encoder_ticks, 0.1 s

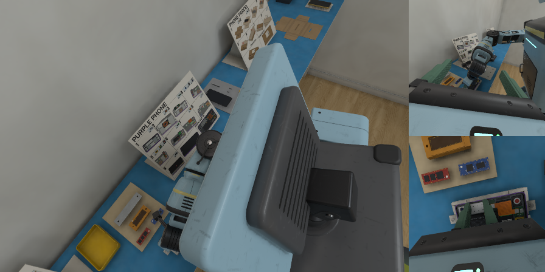R joints 106 -15 -105 76 -113 81 107, 454 145 875, 35 -6 -94, -18 -98 0, 27. L joints 27 48 40 123 -50 86 -42, 340 329 1188, 29 -94 -16, -95 -26 -15, 110. Torso joints 448. Base. Camera 218 132 1760, 26 -43 -87, -92 -37 -10
3252,1880,856,2915,766,2970,3262,27,2352,2589,2504,3445,1476,3028,1575,110,448,0,0,2048

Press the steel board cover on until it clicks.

3249,1880,853,2912,763,2966,3261,27,2353,2590,2503,3444,1476,3028,1574,110,448,0,0,2048
